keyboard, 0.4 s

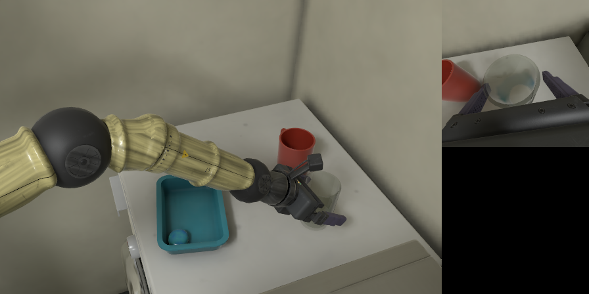R 209 659 580, 71 61 35, 44 0 -90, 110. Camera 719, 0 66 75, 100 0 0

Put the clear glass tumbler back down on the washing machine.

> a8 r6 s4
